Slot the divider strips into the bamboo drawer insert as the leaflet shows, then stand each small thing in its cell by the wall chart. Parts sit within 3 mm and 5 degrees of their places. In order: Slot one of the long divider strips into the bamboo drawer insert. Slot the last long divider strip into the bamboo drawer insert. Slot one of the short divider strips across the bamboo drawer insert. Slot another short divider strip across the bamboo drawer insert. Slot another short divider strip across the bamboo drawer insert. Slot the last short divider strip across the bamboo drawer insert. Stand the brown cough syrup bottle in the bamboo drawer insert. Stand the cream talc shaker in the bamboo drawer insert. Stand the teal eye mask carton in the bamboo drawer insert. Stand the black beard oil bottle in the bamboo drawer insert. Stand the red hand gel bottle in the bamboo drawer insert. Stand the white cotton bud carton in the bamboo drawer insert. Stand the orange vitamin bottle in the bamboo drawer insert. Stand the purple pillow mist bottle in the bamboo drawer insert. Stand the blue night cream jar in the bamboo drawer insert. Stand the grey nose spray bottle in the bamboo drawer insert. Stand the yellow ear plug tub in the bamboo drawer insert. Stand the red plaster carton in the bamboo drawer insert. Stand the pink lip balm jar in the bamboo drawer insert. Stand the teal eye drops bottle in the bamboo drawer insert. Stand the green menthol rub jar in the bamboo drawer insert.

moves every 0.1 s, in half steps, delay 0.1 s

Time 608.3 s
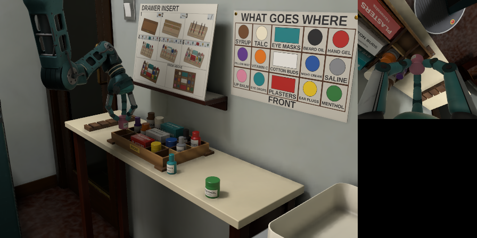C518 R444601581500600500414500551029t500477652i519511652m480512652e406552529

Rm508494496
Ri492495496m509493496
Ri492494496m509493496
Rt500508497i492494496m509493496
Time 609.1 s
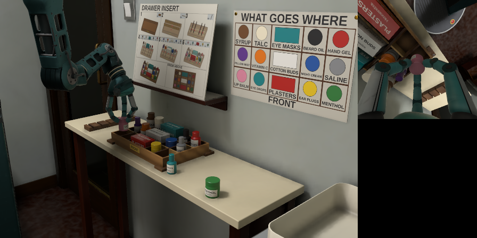C518 R443604581500600500414500551030t500476652i519511652m479512652e406552529

R500548500t500509497i491493496m510492495
R500538500t500510496i489493495m512491494
R500524500t500511495i488492494m513490493
Rt500509496i490493495m511492495
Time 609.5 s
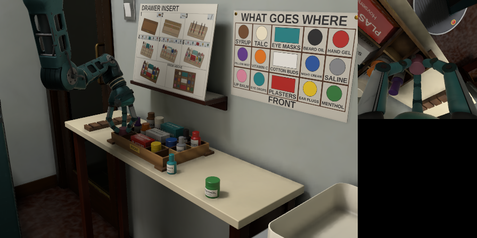C518 R443613581499600499414499550029t500477652i519511652m480512652e406552528

Rt500507497i493495496m508493496
R500502500t500509497i490493496m511492495
Ri490493496m511492495
Rt500507497i492494496m509493496
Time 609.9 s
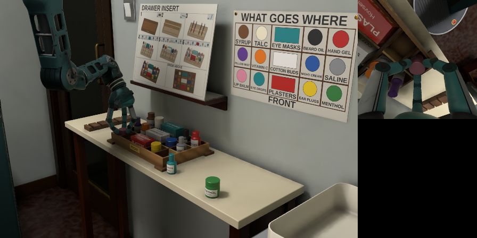C518 R443614581499600499414500550030t500477651i519511652m480512652e406552528

Rt500502499i497498499m503498499
Rt500499500i501500500m499500500
Rt500498500i501501500m499501500
Rt500498500i502501499m498501499
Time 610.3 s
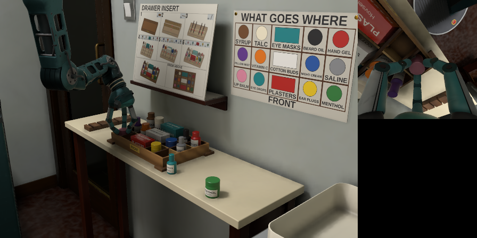C518 R443614581499600499414500550032t500476651i520512652m479512652e406552528

Rt500497500i502501499m498501500
Rm498501500
Rt500497500m498501500
R500498500t500499502i499500501m500500501
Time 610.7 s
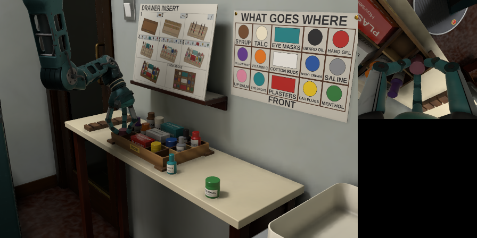C518 R443614581499600499414500550034t500475651i522513651m478513651e406552528

R500480500t500501502i498499501m502499501
R503464495
R516462479t500505500i496498500m504498500
R530470457500498500500t500505498i494496498m506497498
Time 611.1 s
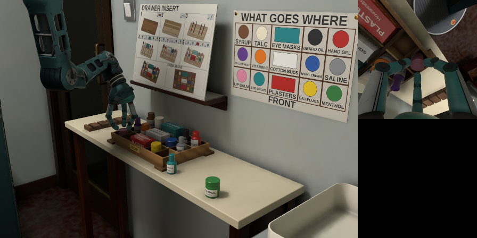C518 R444609581499600500414499550032t500475653i521512652m479512652e406552528

R545482431t500516493i481489490m519489490
R559490414500496500500t500501500i498499500m502499500
R565496403t500507498i492495496m508495496
R566496401501496498500t500493504i509505505m491505505
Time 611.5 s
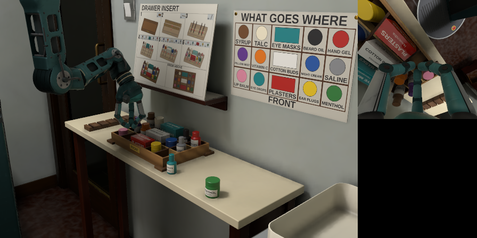C518 R454606566498600500413499549010t500484650i510506649m489506648e404553521

R565494403499496497500
R567494404499496497500
R567492404499496497500
R567490402499496497500
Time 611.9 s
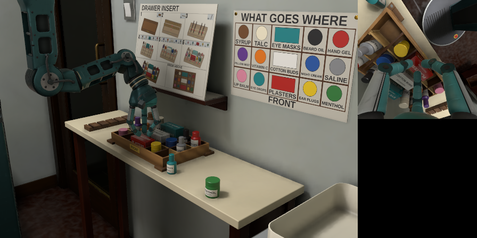C518 R468604546499600501411498546023t500479652i517510652m483510652e399553516

R567488402499496497500
R567488402499496497500
R565490407498496499500
R561494415
